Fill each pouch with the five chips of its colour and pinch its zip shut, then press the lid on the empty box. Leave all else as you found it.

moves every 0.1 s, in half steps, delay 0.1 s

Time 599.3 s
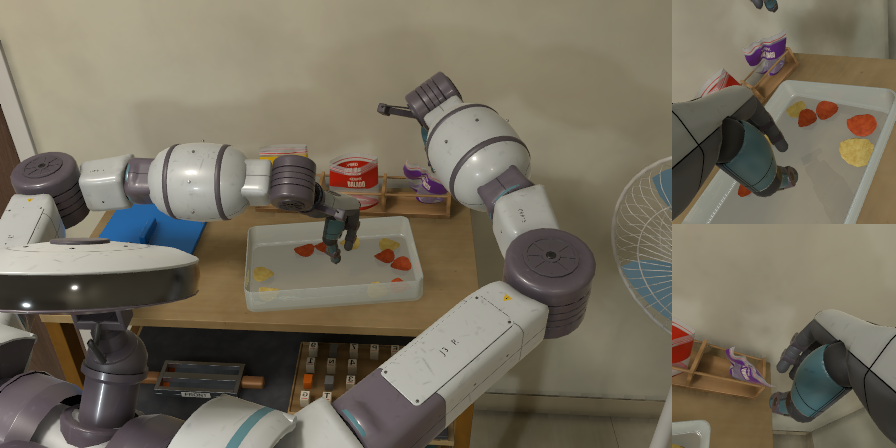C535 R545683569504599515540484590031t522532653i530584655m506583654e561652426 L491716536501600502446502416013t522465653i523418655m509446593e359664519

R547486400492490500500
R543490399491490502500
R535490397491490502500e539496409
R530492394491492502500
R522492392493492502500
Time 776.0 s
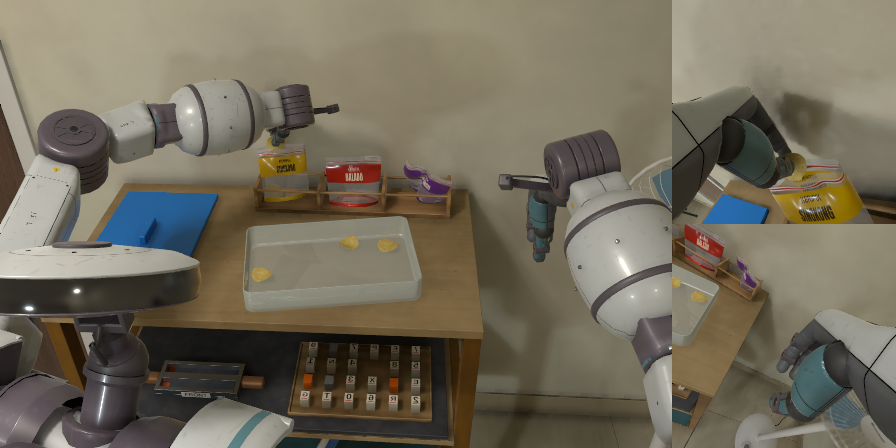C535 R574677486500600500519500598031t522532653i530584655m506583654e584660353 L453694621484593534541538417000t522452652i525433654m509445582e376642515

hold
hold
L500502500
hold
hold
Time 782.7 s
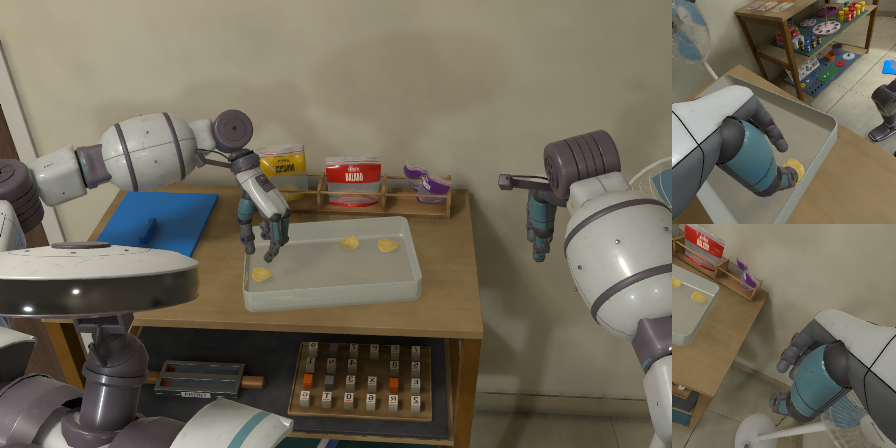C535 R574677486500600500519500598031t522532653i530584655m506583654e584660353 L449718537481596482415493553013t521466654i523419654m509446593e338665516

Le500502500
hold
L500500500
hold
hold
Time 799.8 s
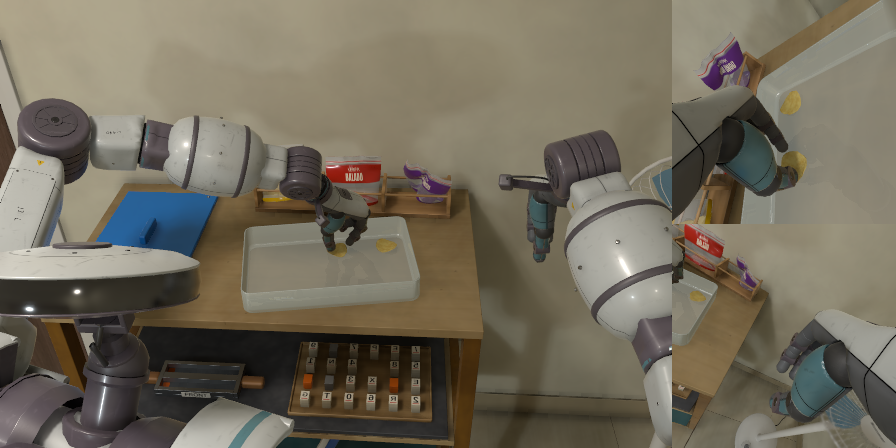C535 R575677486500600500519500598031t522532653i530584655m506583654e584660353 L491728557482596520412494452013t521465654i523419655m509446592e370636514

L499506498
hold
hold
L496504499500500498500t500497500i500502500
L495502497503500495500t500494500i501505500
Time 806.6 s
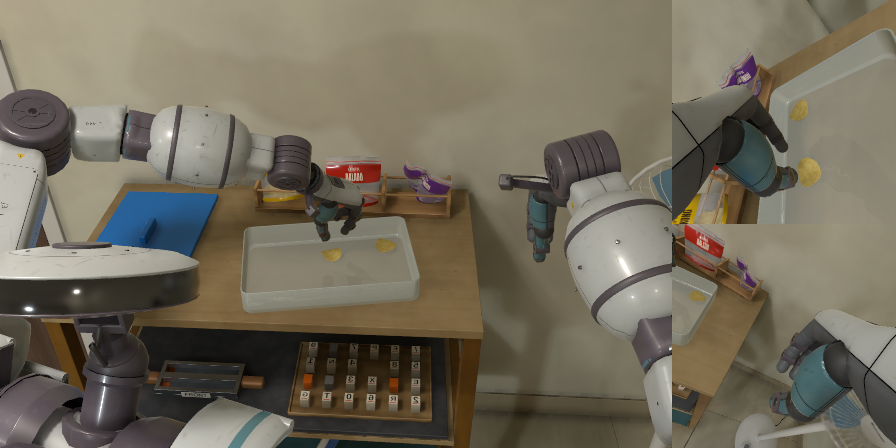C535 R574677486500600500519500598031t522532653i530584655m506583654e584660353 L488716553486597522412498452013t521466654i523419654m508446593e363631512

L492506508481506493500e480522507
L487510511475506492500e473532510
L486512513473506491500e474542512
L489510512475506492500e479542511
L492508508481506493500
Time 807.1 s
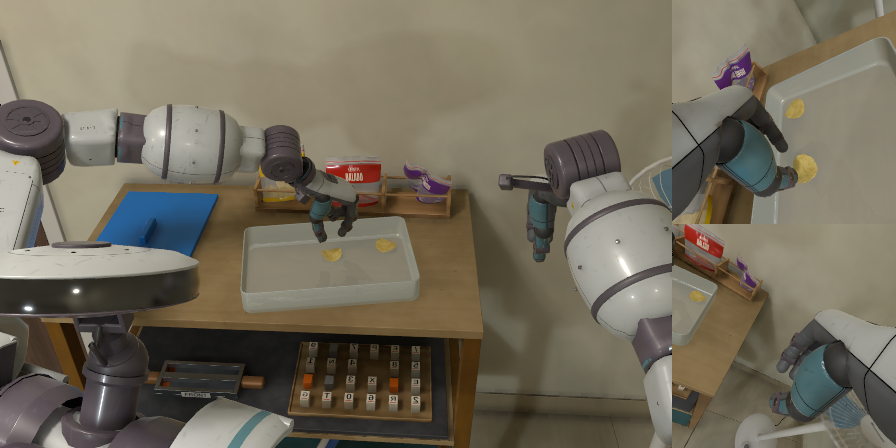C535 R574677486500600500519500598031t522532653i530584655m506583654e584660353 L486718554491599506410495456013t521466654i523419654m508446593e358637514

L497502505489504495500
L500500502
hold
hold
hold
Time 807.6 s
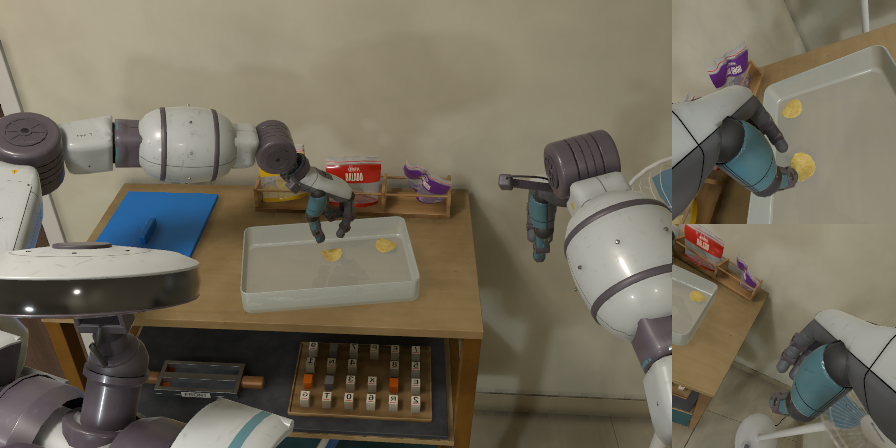C535 R574677486500600500519500598031t522532653i530584655m506583654e584660353 L485719555495600497409494459013t521466654i523419654m508446593e356642515

hold
hold
L500502500
hold
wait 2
L507524498
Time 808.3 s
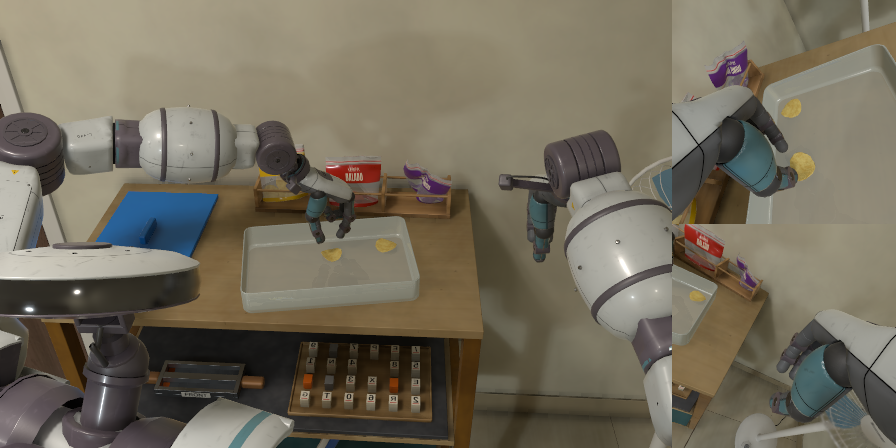C535 R574677486500600500519500598031t522532653i530584655m506583654e584660353 L485719555495600497409494459013t521466654i523419654m508446593e356643515

L512546495
L511548497
L504532499e512506503
L500518500e504502501
hold
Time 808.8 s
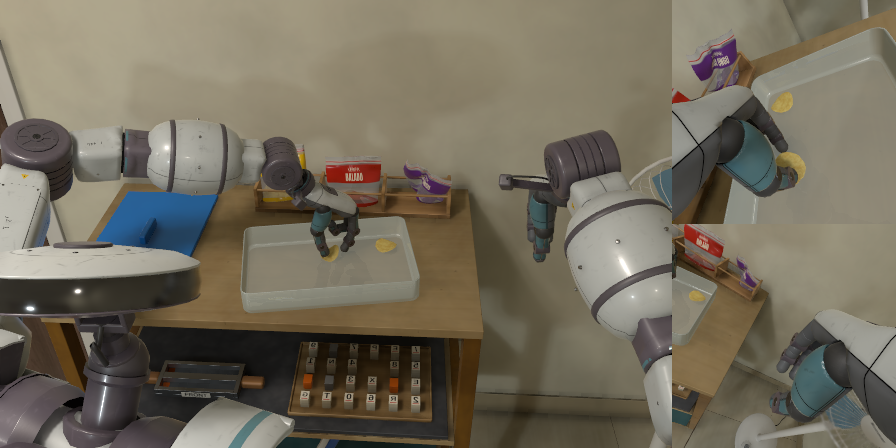C535 R575677486500600500519500598031t522532653i530584655m506583654e584660353 L488728555495600497409494459013t521466654i523420654m508446593e359646516

L498504500i500499501
L498504500500500502500
hold
hold
L496504499501500496500t500497500i500502500
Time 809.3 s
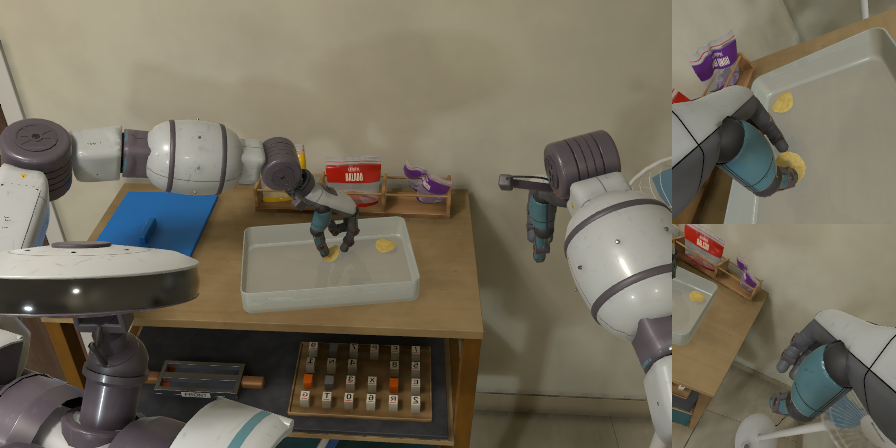C535 R574677486500600500519500598031t522532653i530584655m506583654e584660353 L487728554495600497409494459013t521466654i523419655m508446593e359646516

L494504499504500493500t500493500i500505500
L492502498i500506500
L494502499t500494500i501506500
L497502497t500494500i501506500
L495502497t500494500i501506500
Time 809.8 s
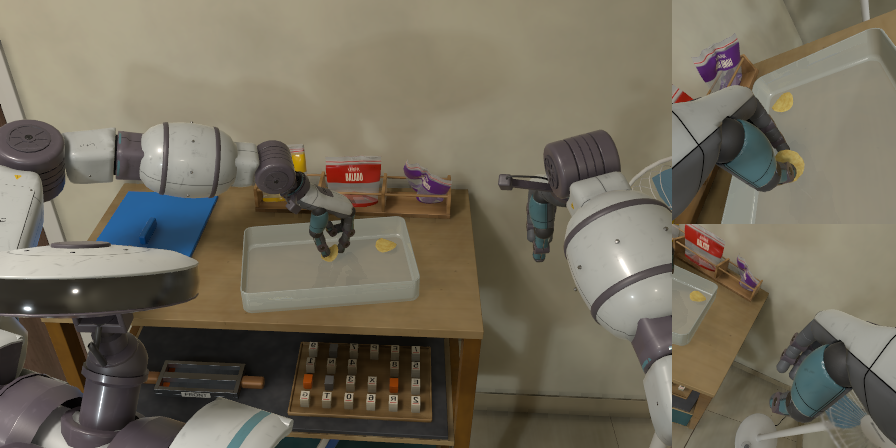C535 R574677486500600500519500598031t522532653i530584655m506583654e584660353 L486728554498600499409498459002t521458654i524426655m508445593e356646516

L494502499t500494500
L494504501t500494499i500501499
L494504499t500498499i500504499
L494504499t501496498i501508498m500500498
Lt501496499i502510498m501501496
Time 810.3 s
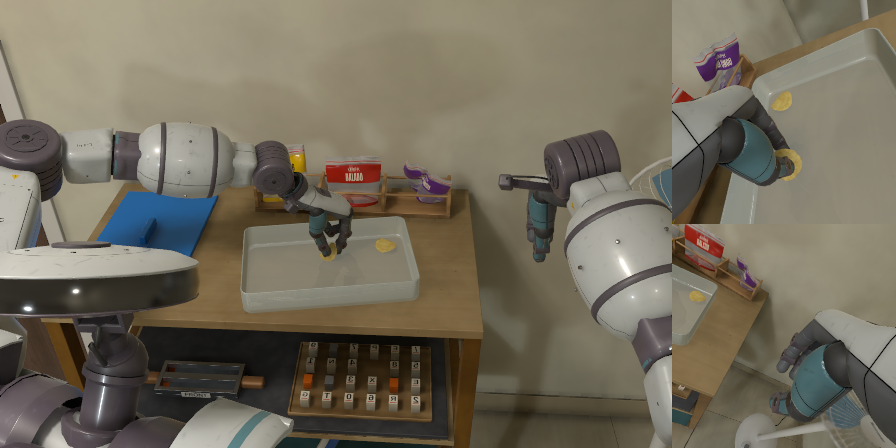C535 R574677486500600500519500598031t522532653i530584655m506583654e584660353 L485728553498600499409498459000t521452653i524428656m508445593e355646516

L498500501t501496499
Li501506498m500500496
L498498500m500500496
L500496500
L502492500m500500496
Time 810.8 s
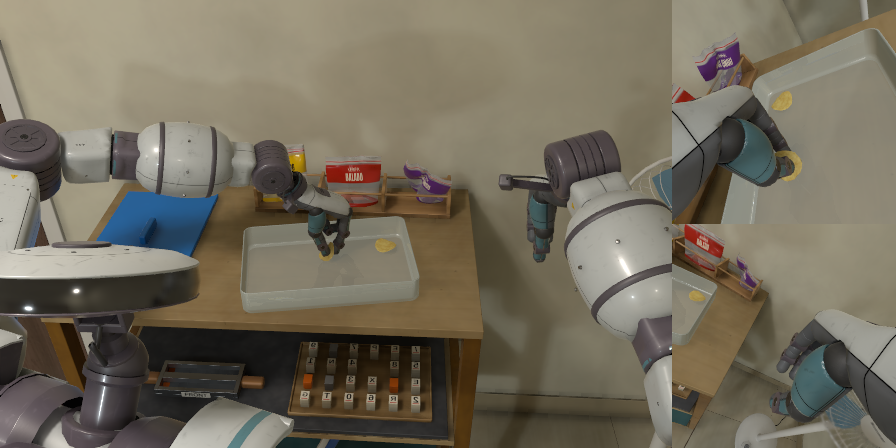C535 R574677486500600500519500598031t522532653i530584655m506583654e584660353 L485727553498600499409498459000t521452653i525431655m509446586e354646516

L505486503
L509474504e509488498
L509454504t500495499m500499498e505478495
L505434503e499474494
L504416501e496468491
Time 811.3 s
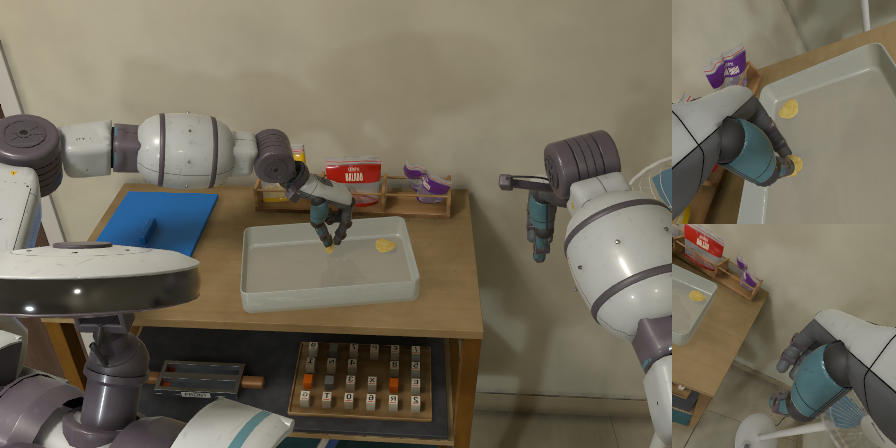C535 R575677486500600500519500598031t522532653i530584655m506583654e584660353 L486720554498600499409498459000t521452653i525433655m509445582e355643515

L500418500e497464489
L500446500
hold
hold
hold
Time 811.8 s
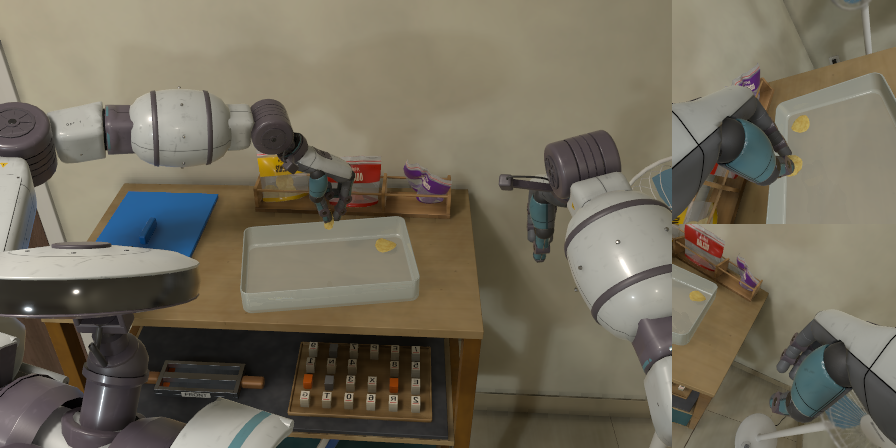C535 R575677486500600500519500598031t522532653i530584655m506583654e584660353 L487706554498600499409498459000t521451653i525433655m509445582e354637513

L488490524503486497500
L475478545508474494500
L468470556510466492500t501495498
L467474560512464493500
L468472562514464493500e483488494
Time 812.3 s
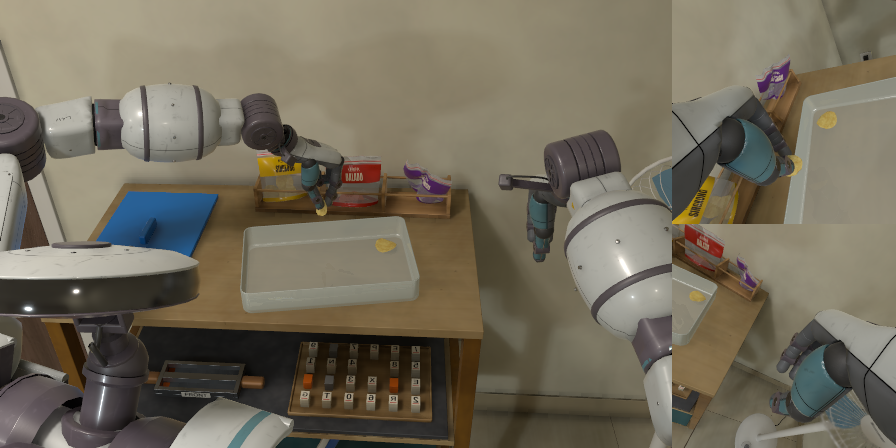C535 R574677486500600500519500598031t522532653i530584655m506583654e584660353 L481701564502600504419504442000t521451653i525433655m509445582e351634512

L466474562514464493500e482500498
L466472564512462493500e489492495
L466472564512462493500
L468472562514464493500
L471474561514464493500e499516506
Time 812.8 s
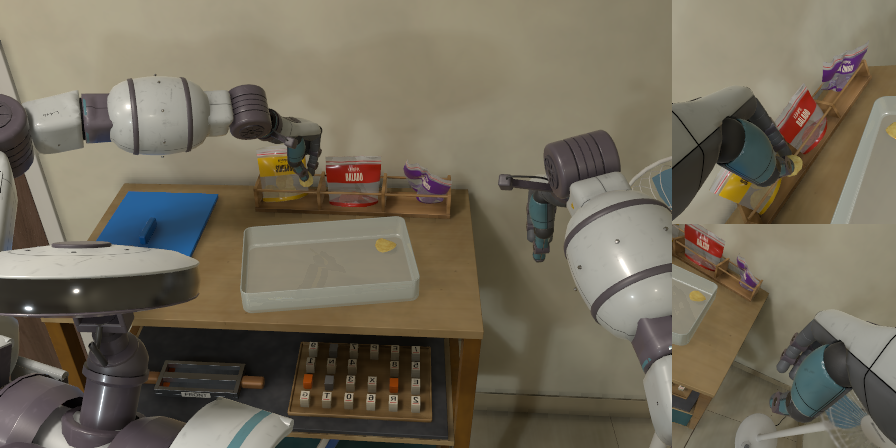C535 R574677486500600500519500598031t522532653i530584655m506583654e584660353 L472694582505599516443517419000t521451653i525433655m509445582e347631510

L472476555514462493500e502518507
L473482551514462495500
L476480550514464495500
L474478555512466495500
L464478573510472494500e517502504
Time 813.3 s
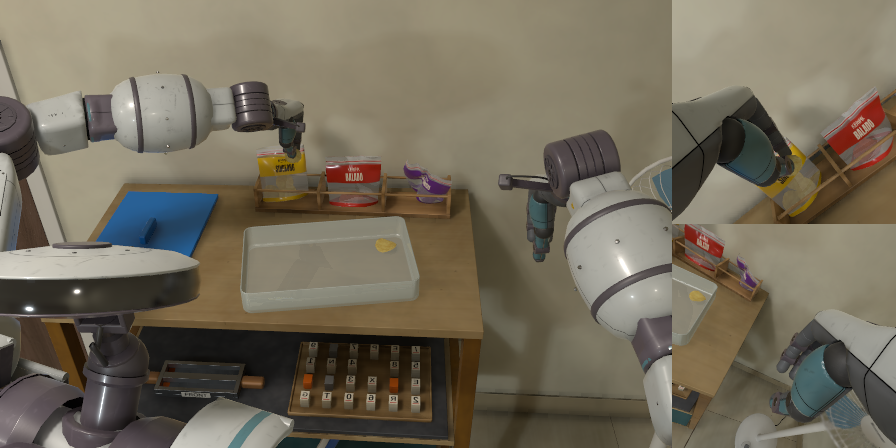C535 R574677486500600500519500598031t522532653i530584655m506583654e584660353 L465687597504596529474529408000t521451653i525433655m509445582e348633511

L455480590509474496500e518500502
L453488593509474496500e523506506
L459500583511474497500e527514509
L474524555509482498500e520520509
L489544528
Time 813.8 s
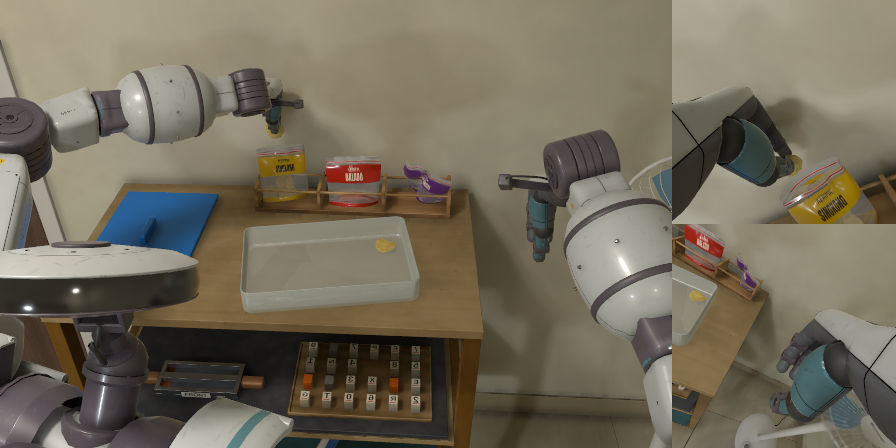C535 R574677486500600500519500598031t522532653i530584655m506583654e584660353 L454684619501593537498537407000t521451653i525433655m509445582e354634512

L496554509
L498550501
L500530500
hold
hold
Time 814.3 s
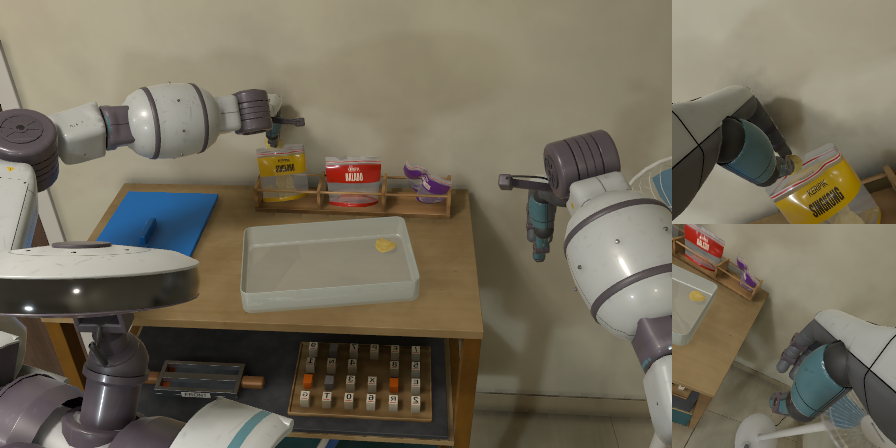C535 R574677486500600500519500598031t522532653i530584655m506583654e584660353 L453695622500593538500538407000t521451653i525433655m509445582e355640514

hold
hold
hold
Lt501497499i500502499
Lt501500500i500501500
Lt500501500i500499500
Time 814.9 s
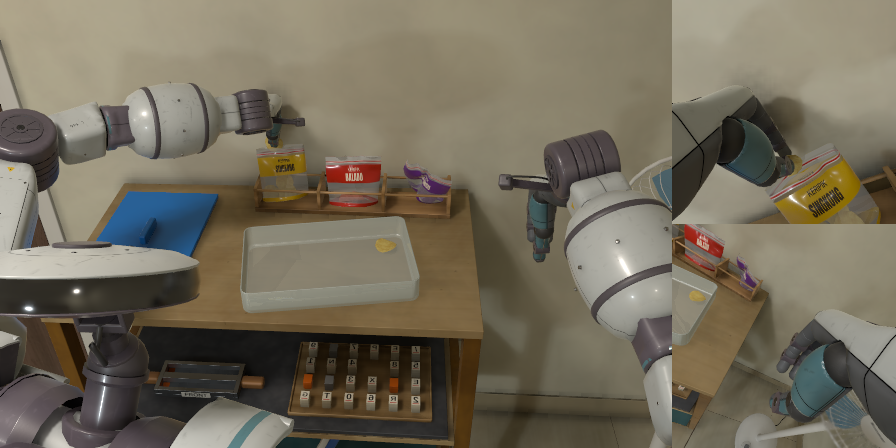C535 R574677486500600500519500598031t522532653i530584655m506583654e584660353 L453695622500593538500538407000t521452653i525432654m509445582e355640514

hold
Lt500501500i500499500
Lt500501500i500498500
Lt500505500i499495500m500500501
Lt500509500i499491500m500500503
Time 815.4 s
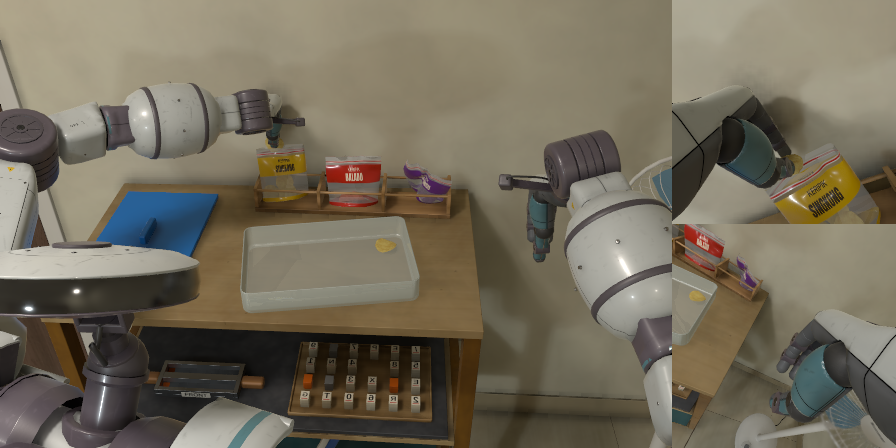C535 R574677486500600500519500598031t522532653i530584655m506583654e584660353 L453695621500593538500538407000t521454653i525430655m509445582e355640514

Lt500510500i498490500
Lt500508500i499492500m500502506
Lm500502505
Lm500501505
hold
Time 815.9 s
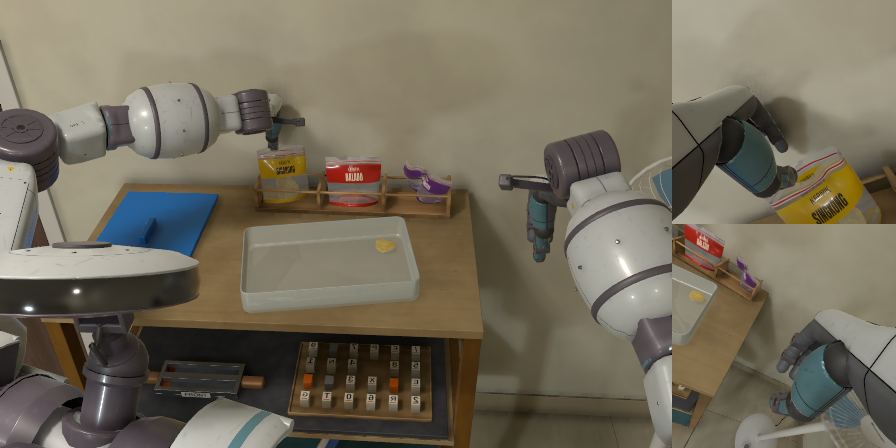C535 R574677486500600500519500598031t522532653i530584655m506583654e584660353 L453695621500593538500538407012t521465653i523419654m509447589e355640514

Lm500500503
Lm500499502
Lm500499502
L503486495499498498500
L511462488499496498500e510476494
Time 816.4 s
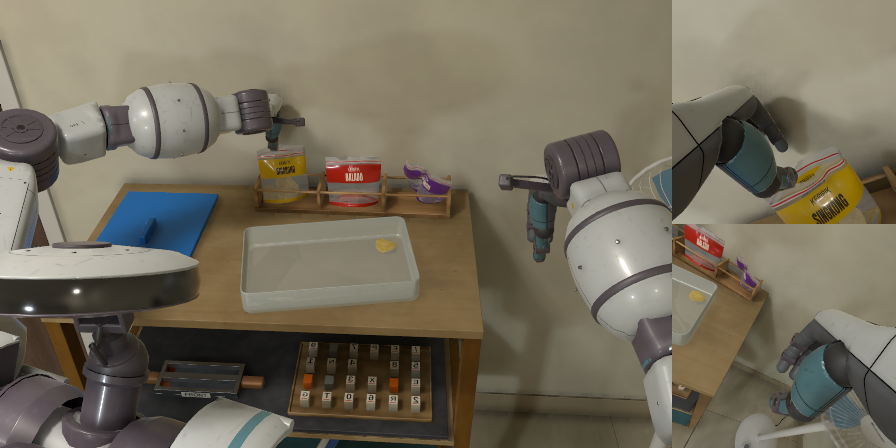C535 R574677486500600500519500598031t522532653i530584655m506583654e584660353 L453695621500593538500538407013t521465653i523419655m509446592e355640514

L530456470497492495500e522470493
L555472443496484493500e542476496
L568496430494480490500e550486498
L568510432493478488500e555496501
L566520434491476487500e558500500
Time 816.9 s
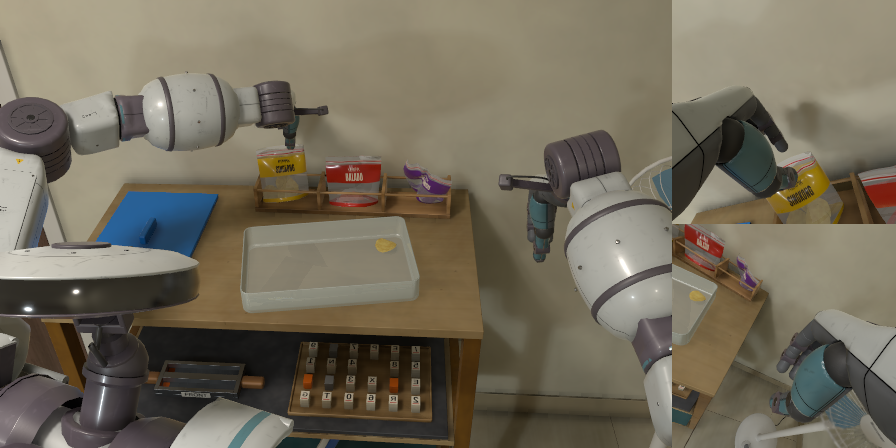C535 R575677486500600500519500598031t522532653i530584655m506583654e584660353 L467689607503594534517533407013t521465653i523419655m509446593e364635513

L571524429492478490500e566502500
L574524423492480490500e566502498
L577526422492480490500e573508497
L575528421492480490500e573510495
L576528424494480490500e576514494
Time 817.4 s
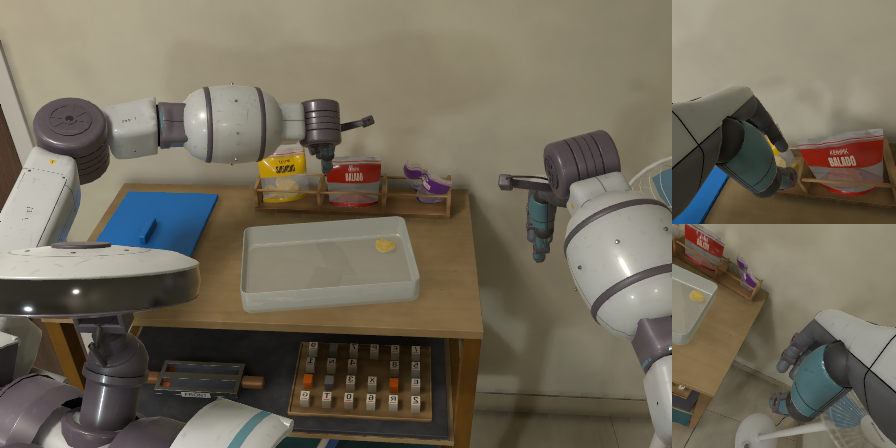C535 R574677486500600500519500598031t522532653i530584655m506583654e584660353 L484695589507596528536524410013t521465653i523419655m509446593e378636513

L574526423494480490500e576516492
L574528423492480490500e575514487
L569526426490478489500e576516485
L561522437491476487500e569518486
L555532443493478488500
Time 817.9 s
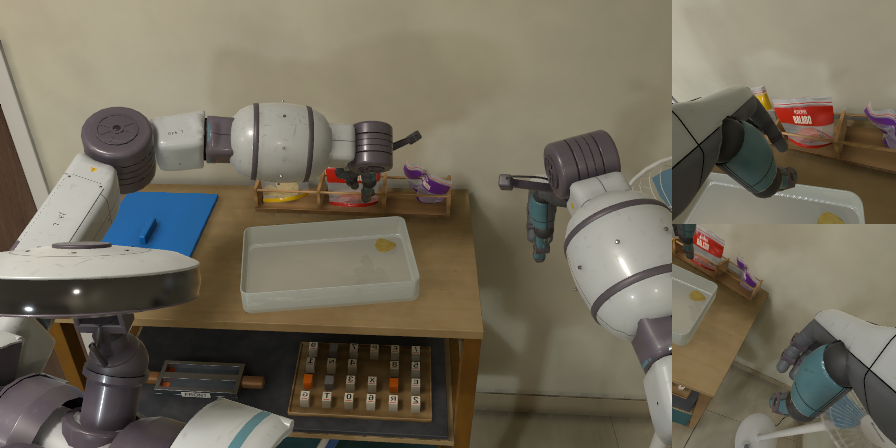C535 R575677486500600500519500598031t522532653i530584655m506583654e584660353 L504702568512596524555514418013t521465653i523419655m509446593e398640510

L552550447496484493500
L541568457497490495500
L525576475497494497500e527542498
L511560490e516530500
L500530498e504514501
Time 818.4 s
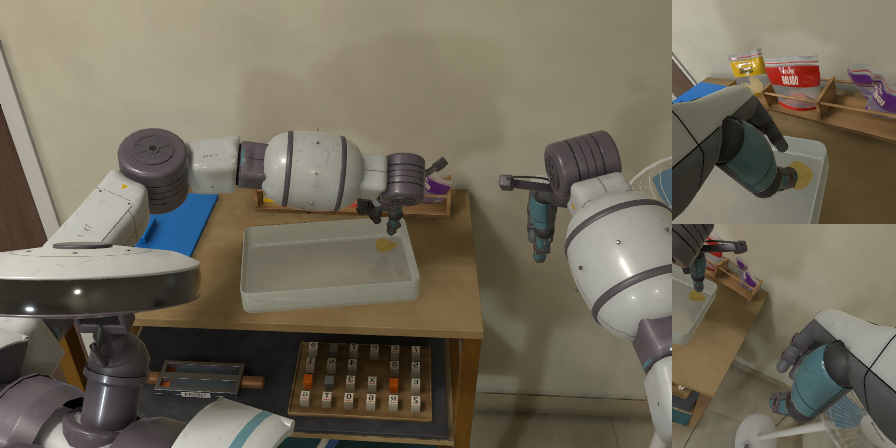C535 R575678486500600500519500598031t522532653i530584655m506583654e584660353 L514718557515596522565507424013t521465653i523419655m509446593e411649508

L498504500500500498500e498500501
hold
hold
hold
hold
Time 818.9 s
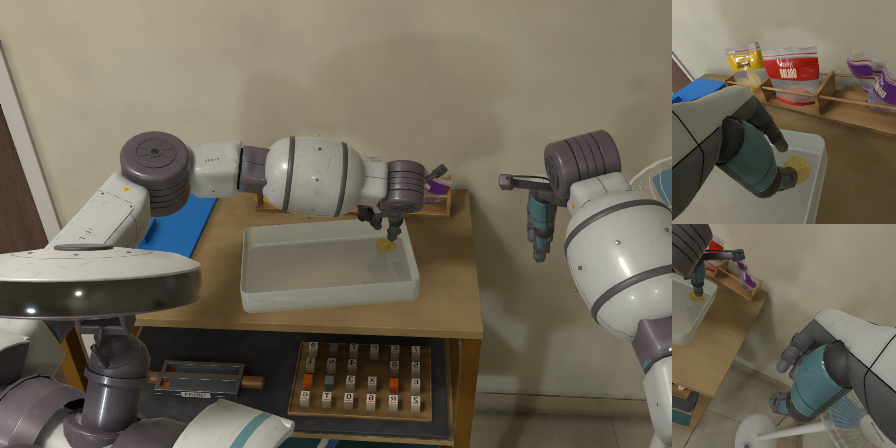C535 R575677486500600500519500598031t522532653i530584655m506583654e584661353 L515720557516596522565506424013t521465653i523419655m509446593e412651509

hold
hold
hold
hold
hold
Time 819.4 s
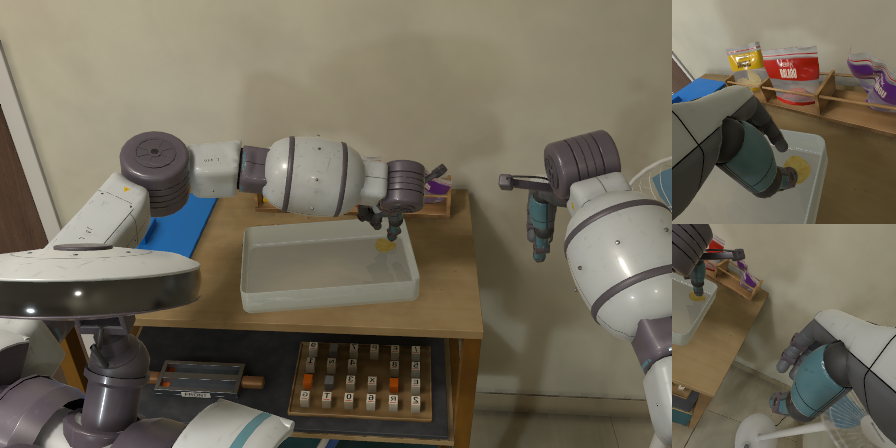C535 R575677486500600500519500598031t522532653i530584655m506583654e584661353 L514720557516596522565506424013t521465653i523419655m509446593e412651509

hold
hold
hold
hold
hold
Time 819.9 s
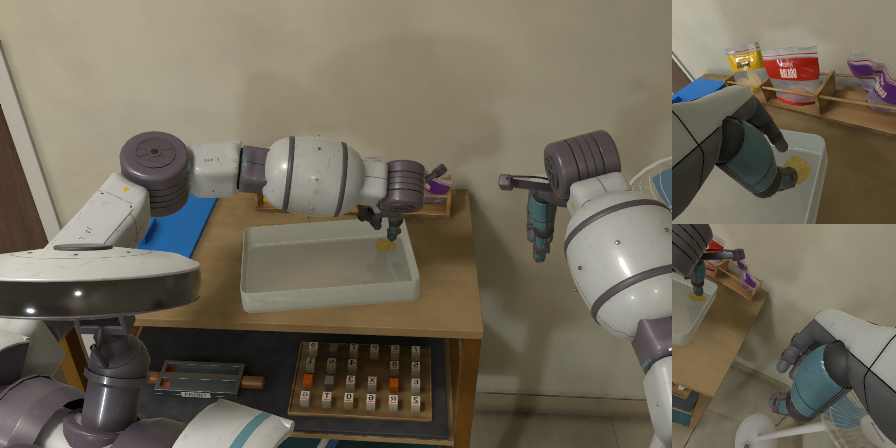C535 R574677486500600500519500598031t522532653i530584655m506583654e584661353 L514720557516596522565506424013t521465653i523419655m509446593e412651509

hold
hold
hold
hold
hold
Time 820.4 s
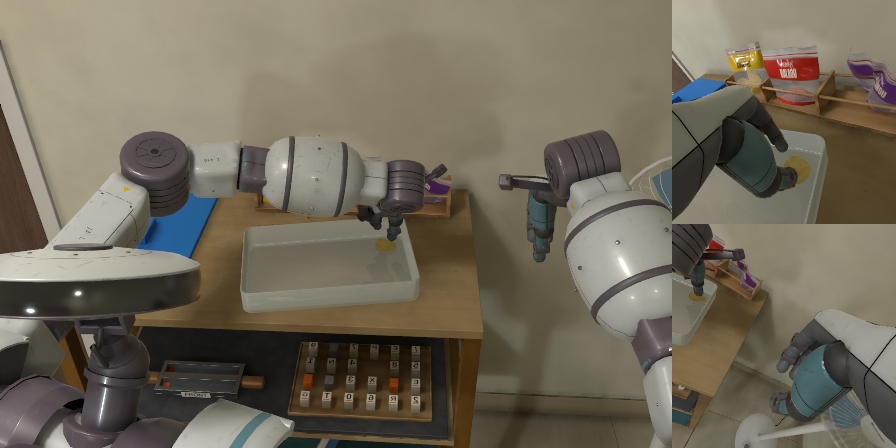C535 R574677486500600500519500598031t522532653i530584655m506583654e584661353 L514720557516596522565506424013t521465653i523419655m509446593e412651509

L502504500
L507524498
L511544497
L511546497
L506534499
